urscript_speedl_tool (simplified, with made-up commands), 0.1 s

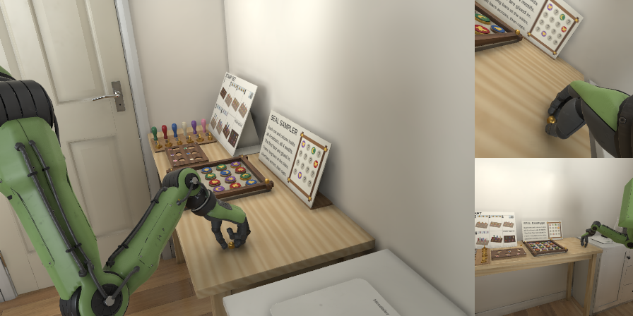R -53 546 753, 0 100 0, 95 0 30, 17, tips 14 29 125, 23 63 126, 6 59 125, -10 40 66. Base. Camera 561, -3 39 92, 100 7 0

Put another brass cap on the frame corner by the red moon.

speedl(in_tool([0.000, 0.000, 0.000, 0.00, 0.00, 0.00]), a=5)
rq_move(255)
set_thumb([-0.004, 0.017, 0.001])
set_index([0.000, -0.019, 0.003])
set_middle([0.000, -0.017, 0.000])
set_ring([0.000, 0.000, 0.000])
set_base([0.000, 0.000, 0.00])
